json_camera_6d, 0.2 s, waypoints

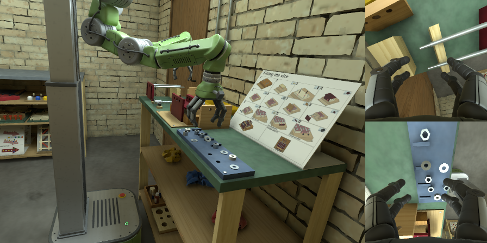R 81 1 805, -11 93 36, -94 2 -35, 77, tips 18 -50 147, 18 43 144, -18 41 143, -18 -42 144. L -1 -298 1519, -8 95 29, -100 -8 -2, 76, tips 18 51 147, 18 -42 147, -18 -44 147, -18 42 147. Base. Camera 1153, 8 -95 -29
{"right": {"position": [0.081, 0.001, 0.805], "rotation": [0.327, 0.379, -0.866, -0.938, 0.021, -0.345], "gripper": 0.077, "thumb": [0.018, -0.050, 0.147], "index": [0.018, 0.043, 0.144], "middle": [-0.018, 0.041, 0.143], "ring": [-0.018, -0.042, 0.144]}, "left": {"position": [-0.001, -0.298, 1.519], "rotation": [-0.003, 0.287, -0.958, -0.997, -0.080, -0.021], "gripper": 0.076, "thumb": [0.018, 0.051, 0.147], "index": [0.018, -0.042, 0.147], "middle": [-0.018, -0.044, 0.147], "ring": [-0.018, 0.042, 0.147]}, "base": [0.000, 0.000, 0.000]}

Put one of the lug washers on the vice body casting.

{"right": {"position": [0.082, 0.004, 0.802], "rotation": [0.332, 0.404, -0.852, -0.935, 0.023, -0.353], "gripper": 0.060, "thumb": [0.018, -0.041, 0.144], "index": [0.018, 0.031, 0.130], "middle": [-0.018, 0.029, 0.130], "ring": [-0.018, -0.030, 0.131]}, "left": {"position": [-0.001, -0.298, 1.519], "rotation": [-0.003, 0.286, -0.958, -0.997, -0.081, -0.021], "gripper": 0.058, "thumb": [0.018, 0.042, 0.147], "index": [0.018, -0.030, 0.147], "middle": [-0.018, -0.032, 0.147], "ring": [-0.018, 0.030, 0.147]}, "base": [0.000, 0.000, 0.000]}
